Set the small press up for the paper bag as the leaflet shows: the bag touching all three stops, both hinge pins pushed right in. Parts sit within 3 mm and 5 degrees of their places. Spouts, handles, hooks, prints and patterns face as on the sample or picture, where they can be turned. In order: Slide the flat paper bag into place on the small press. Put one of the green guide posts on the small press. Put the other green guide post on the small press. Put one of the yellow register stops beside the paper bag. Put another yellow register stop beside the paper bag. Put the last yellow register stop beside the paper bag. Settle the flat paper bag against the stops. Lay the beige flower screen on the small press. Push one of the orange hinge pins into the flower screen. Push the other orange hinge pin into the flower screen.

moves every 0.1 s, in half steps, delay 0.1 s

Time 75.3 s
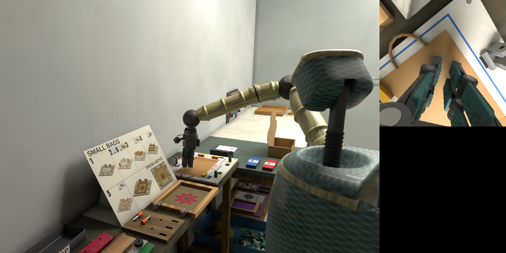C515 R491638596486599496469500595015e614545589

R496500472496464509500
R498500473494462509500
R498498473494462507500e515532518
R496500472494464507500
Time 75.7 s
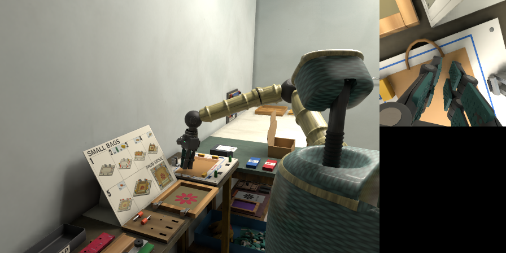C515 R491638591483598489447500585015e617551592

R496500472494464509500
R496498472492464508500
R498498473492464507500
R496498472493462505500
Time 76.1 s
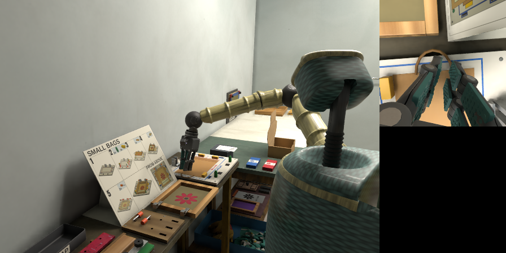C515 R490638585481596480426500567015e618556595

R498500473491464504500
R497502475491470504500e495530513
R498508481493476503500
R500518490498486502500
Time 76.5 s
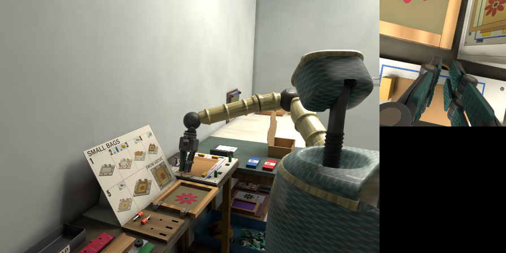C515 R490638580485594470411500547015e616562598

R501524496
R505516507
R509506516
R512502519
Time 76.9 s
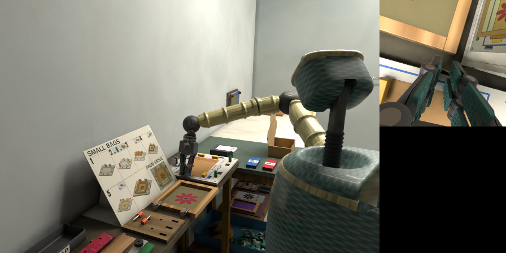C515 R490642580485594469410500543015e617564598

R511502517
R508502512
R505502505
hold
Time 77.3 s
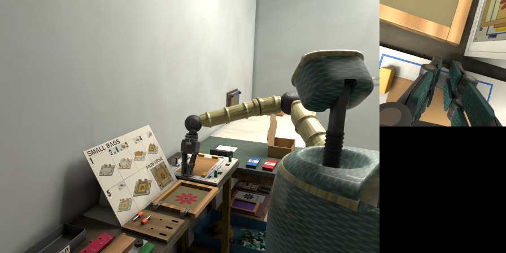C515 R492642583485594469410500543015e619564599

hold
R500488498
R499472496
R497456493e503490497
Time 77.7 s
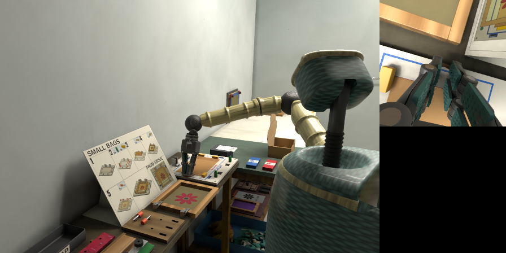C515 R492641583485594469410500543015e619563598

R499450485e503486495
R511454459505500497500
R522460429511500494540
R529474408516500493540
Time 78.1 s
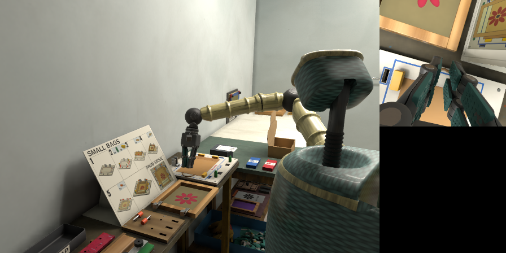C515 R494631577486595472410500543015e621556595

R533490399516500493540e502450474
R533498399514500491522e493454474
R533500399514502491500e486450470
R533498397516502491500e479444465
